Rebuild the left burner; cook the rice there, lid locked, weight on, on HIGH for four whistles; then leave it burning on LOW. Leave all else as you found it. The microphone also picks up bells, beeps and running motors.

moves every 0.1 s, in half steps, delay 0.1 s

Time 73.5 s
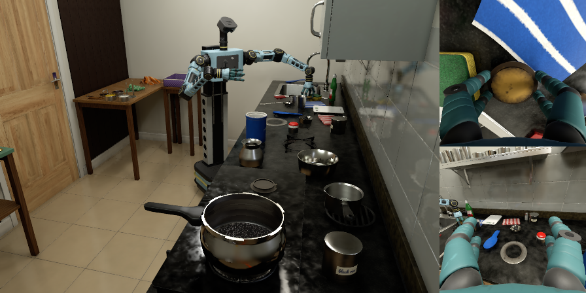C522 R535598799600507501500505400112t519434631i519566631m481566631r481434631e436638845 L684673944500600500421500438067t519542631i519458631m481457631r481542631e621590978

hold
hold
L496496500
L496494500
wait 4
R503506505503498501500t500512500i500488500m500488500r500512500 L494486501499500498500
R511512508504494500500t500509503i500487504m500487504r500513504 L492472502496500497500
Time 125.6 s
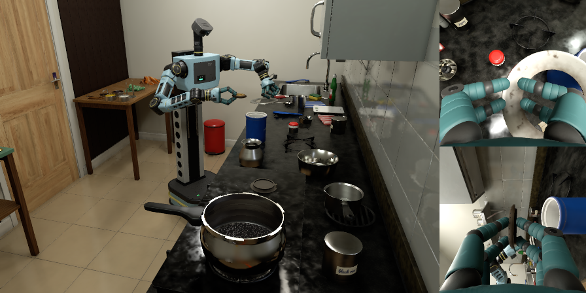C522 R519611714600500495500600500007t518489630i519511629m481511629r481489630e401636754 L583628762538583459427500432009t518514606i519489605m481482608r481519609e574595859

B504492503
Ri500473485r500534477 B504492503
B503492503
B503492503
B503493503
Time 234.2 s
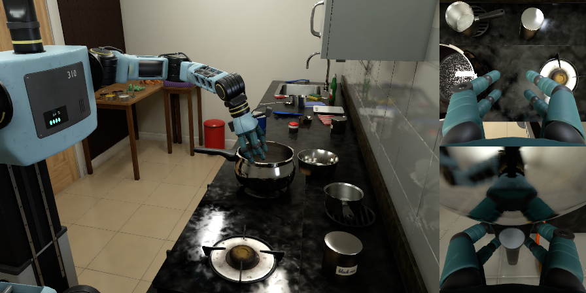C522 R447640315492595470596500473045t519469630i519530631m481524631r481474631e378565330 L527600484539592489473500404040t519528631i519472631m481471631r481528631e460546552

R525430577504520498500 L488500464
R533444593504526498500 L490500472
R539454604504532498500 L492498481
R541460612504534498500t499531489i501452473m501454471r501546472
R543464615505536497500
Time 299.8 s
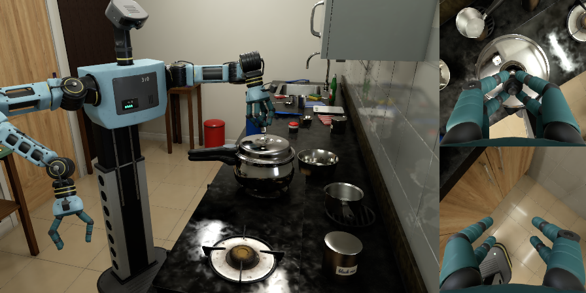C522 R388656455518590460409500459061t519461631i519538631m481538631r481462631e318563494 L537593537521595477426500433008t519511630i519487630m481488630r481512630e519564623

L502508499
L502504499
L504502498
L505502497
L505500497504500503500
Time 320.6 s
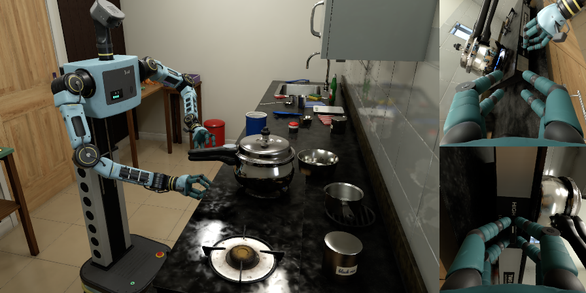C522 R486665548597500474502400506005t519490630i519511631m481510630r481489631e369627543 L484644604538526411448585503030t519523631i519477631m481477631r481523631e448595719

L496498497
hold
hold
hold
hold
hold
hold
hold
hold
hold
hold
hold
Ri501475486m501481491r501524487
hold
hold
hold
hold
hold
hold
hold
Rt499510496i501475486m501481491r501524487
Ri501475486m501481491r501524487
Ri501475486m501481491r501524487
Ri501475486m501482491r501524487
Ri501475486m501482491r501524487
Ri501475486m501482491r501524487
Ri501475486m501482491r501524487
Ri501475486m501482491r501524487
Ri501475486m501482491r501524487
Ri501475486m501482491r501524487
Ri501475486m501482491r501524487
Ri501475486m501482491r501524487
Ri501475486m501482491r501524487
Ri501475486m501482491r501524487
Ri501475486m501482491r501524487
Ri501475486m501482491r501524487
Ri501475486m501482491r501524487
Ri501475486m501482491r501524487
Ri501475486m501482491r501524487
Ri501475485m501482491r501524487
Ri501475485m501482491r501524487
Ri501475485m501482491r501524487
Ri501475486m501482491r501524487
Ri501475486m501482491r501524487
Ri501475486m501482491r501524487
Ri501475485m501482491r501524487
Ri501475485m501482491r501524487
Ri501475485m501482491r501524487
Ri501475485m501482491r501524487
Ri501475485m501482491r501524487
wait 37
Ri501474485m501482491r501524487
hold
hold
hold
hold
hold
hold
hold
hold
hold
hold
hold
hold
hold
hold
hold
hold
hold
hold
hold
hold
hold
hold
hold
hold
hold
hold
hold
hold
hold
hold
hold
hold
hold
hold
Rt500510496i501474484m501482491r501524487
hold
hold
hold
hold
hold
hold
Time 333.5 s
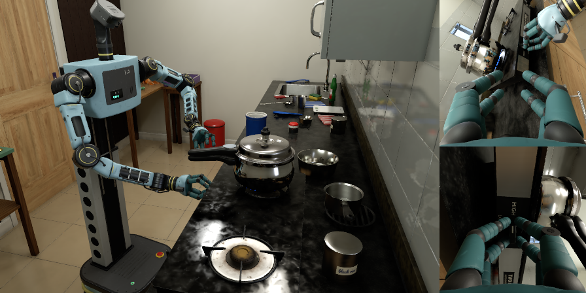C522 R486665548597500474502400506005t518489630i519510630m481510630r481489631e369627543 L484644604538526411448585503030t519523631i519477631m481477631r481523631e448595719

hold
hold
hold
hold
hold
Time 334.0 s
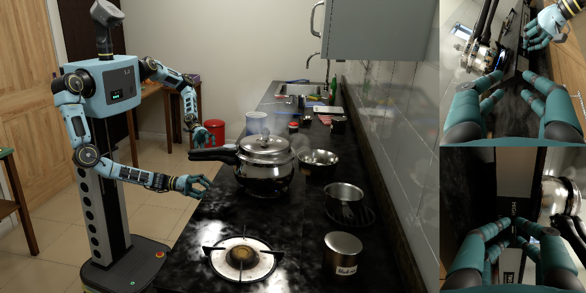C522 R486665548597500474502400506005t518489630i519510630m481510630r481489631e369627543 L484644604538526411448585503030t519523631i519477631m481477631r481523631e448595719

hold
hold
hold
hold
hold
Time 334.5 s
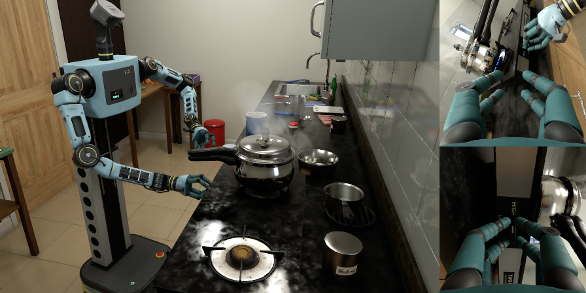C522 R486665548597500474502400506005t518489630i519510630m481510630r481489631e369627543 L484644604538526411448585503030t519523631i519477631m481477631r481523631e448595719

hold
hold
hold
hold
hold
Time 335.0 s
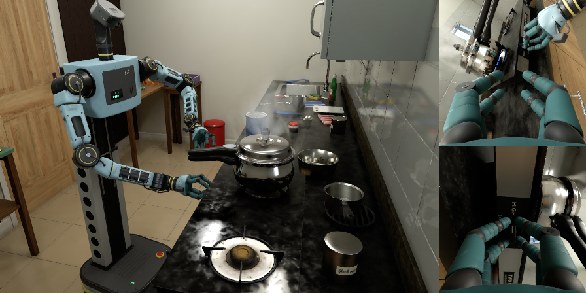C522 R486665548597500474502400506005t518489630i519510630m481510630r481489631e369627543 L484644604538526411448585503030t519523631i519477631m481477631r481523631e448595719

hold
hold
hold
hold
hold
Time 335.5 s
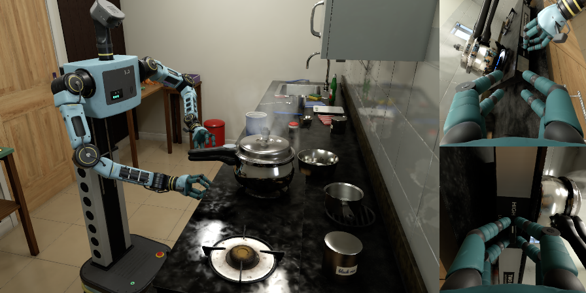C522 R486665548597500474502400506005t518489630i519510630m481510630r481489631e369627543 L484644604538526411448585503030t519523631i519477631m481477631r481523631e448595719

hold
hold
hold
hold
hold
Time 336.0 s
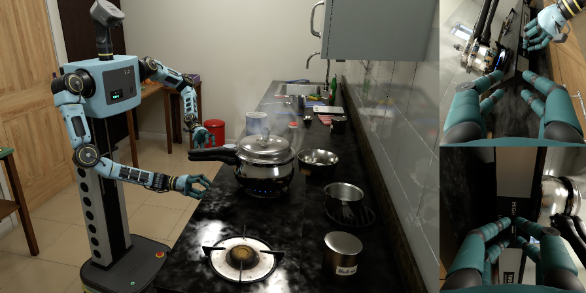C522 R486665548597500474502400506005t518489630i519510630m481510630r481489631e369627543 L484644604538526411448585503030t519523631i519477631m481477631r481523631e448595719

hold
hold
Ri501474484m501482491r501525487
hold
hold
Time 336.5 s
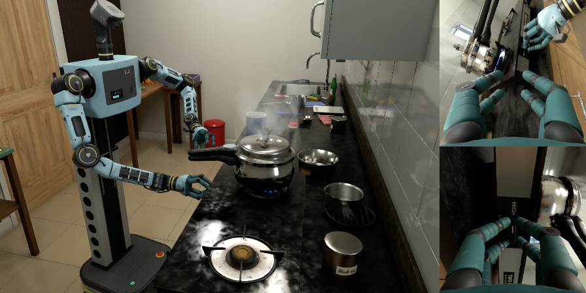C522 R486665548597500474502400506005t518489630i519510630m481510630r481489631e369627543 L484644604538526411448585503030t519523631i519477631m481477631r481523631e448595719

hold
hold
hold
hold
Ri501474484m501482491r501525487
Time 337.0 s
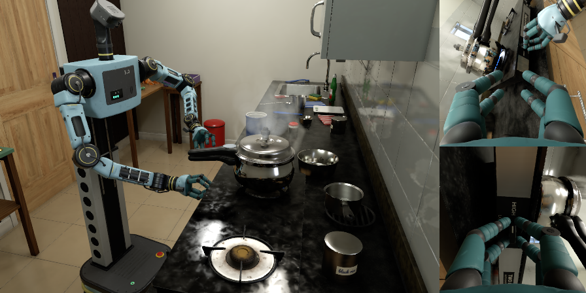C522 R486665548597500474502400506005t518489630i519510630m481510630r481489631e369627543 L484644604538526411448585503030t519523631i519477631m481477631r481523631e448595719

Ri501474484m501482491r501525487
Ri501474484m501482491r501525487
Ri501474484m501482491r501525487
Ri501474484m501482491r501525487
Ri501474484m501482491r501525487
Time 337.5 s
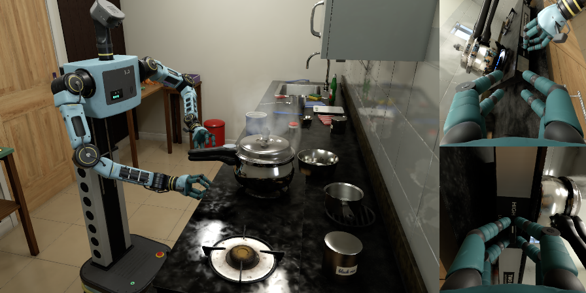C522 R486665548597500474502400506005t518489630i519510630m481510630r481489631e369627543 L484644604538526411448585503030t519523631i519477631m481477631r481523631e448595719

Ri501474484m501482491r501525487
Ri501474484m501482491r501525487
Ri501474484m501482491r501525487
Ri501474484m501482491r501525487
Ri501474484m501482491r501525487
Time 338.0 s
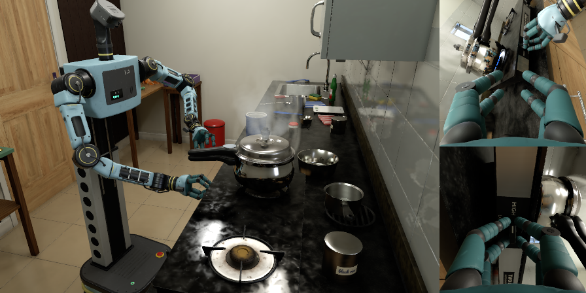C522 R486665548597500474502400506005t518489630i519510630m481510630r481489631e369627543 L484644604538526411448585503030t519523631i519477631m481477631r481523631e448595719

Ri501474484m501482491r501525487
Ri501474484m501482491r501525487
Ri501474484m501482491r501525487
Ri501474484m501482491r501525487
Ri501474484m501482491r501525487
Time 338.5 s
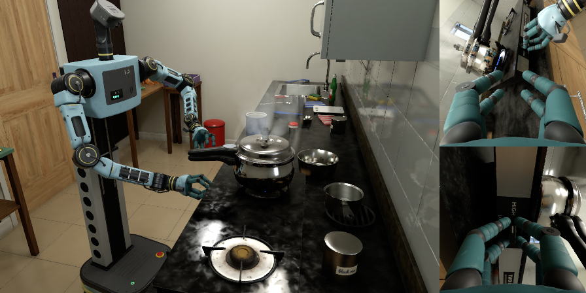C522 R486665548597500474502400506005t518489630i519510630m481510630r481489631e369627543 L484644604538526411448585503030t519523631i519477631m481477631r481523631e448595719

Ri501474484m501482491r501525487
Ri501474484m501482491r501525487
Ri501474484m501482491r501525487
Ri501474484m501482491r501525487
Ri501474484m501482491r501525487
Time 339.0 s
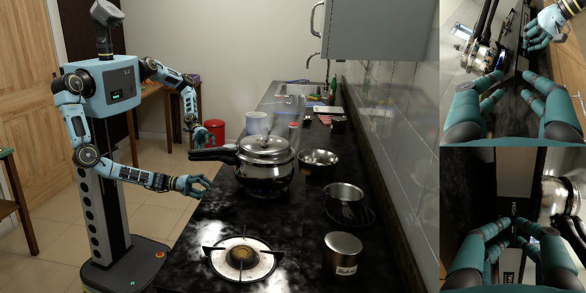C522 R486665548597500474502400506005t518489630i519510630m481510630r481489631e369627543 L484644604538526411448585503030t519523631i519477631m481477631r481523631e448595719

Ri501474484m501482491r501525487
Ri501474484m501482491r501525487
Ri501474484m501482491r501525487
Ri501474484m501482491r501525487
Ri501474484m501482491r501525487
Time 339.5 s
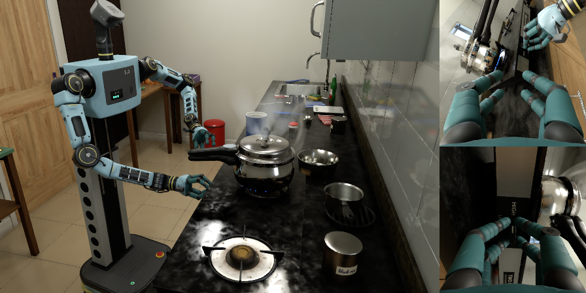C522 R486665548597500474502400506005t518489630i519510630m481510630r481489631e369627543 L484644604538526411448585503030t519523631i519477631m481477631r481523631e448595719

Ri501474484m501482491r501525487
Ri501474484m501482491r501525486
Ri501474484m501482491r501525486
Ri501474484m501482491r501525487
Ri501474484m501482491r501525487
Ri501474484m501482491r501525487
Ri501474484m501482491r501525487
Ri501474484m501482491r501525486
Ri501474484m501482491r501525486
Ri501474484m501482491r501525487
Ri501474484m501482491r501525487
Ri501474484m501482491r501525487
Ri501474484m502482491r501525486
Ri501474484m502482491r501525486
Ri501474484m502482491r501525487
Ri501474484m502482491r501525487
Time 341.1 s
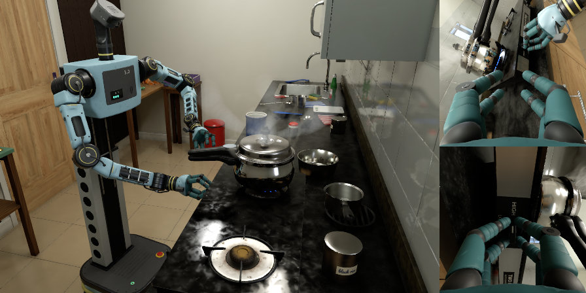C522 R486665548597500474502400506005t518489630i519510630m481510630r481489631e369627543 L484644604538526411448585503030t519523631i519477631m481477631r481523631e448595719

Ri501474484m502482491r501525487
Ri501474484m502482491r501525486
Ri501474484m502482491r501525486
Ri501474484m502482491r502525486
Ri501474484m502482491r502525487
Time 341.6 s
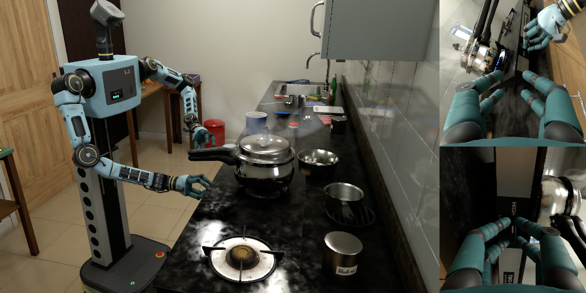C522 R486665548597500474502400506005t518489630i519510630m481510630r481489631e369627543 L484644604538526411448585503030t519523631i519477631m481477631r481523631e448595719

Ri501474484m502482491r502525487
Ri501474484m502482491r502525486
Ri501474484m502482491r502525486
Ri501474484m502482491r502525486
Ri501474484m502482491r502525487
